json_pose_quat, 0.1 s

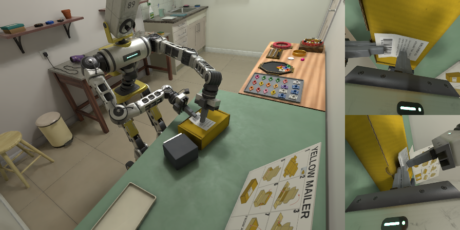R 536 18 89, 94 -3 -34, 34 -2 94, 0. L 596 11 97, -1 -34 -94, 100 -4 0, 0. Base. Camera 995 -536 672, -59 52 -62, 72 69 -10
{"right": {"position": [0.536, 0.018, 0.089], "rotation": [0.410, 0.591, 0.566, 0.401], "gripper": 0.000}, "left": {"position": [0.596, 0.011, 0.097], "rotation": [0.121, 0.710, 0.683, -0.125], "gripper": 0.000}, "base": [0.000, 0.000, 0.000]}

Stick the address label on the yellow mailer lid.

{"right": {"position": [0.535, 0.019, 0.090], "rotation": [0.410, 0.591, 0.567, 0.401]}, "left": {"position": [0.595, 0.011, 0.083], "rotation": [0.121, 0.710, 0.682, -0.125]}}
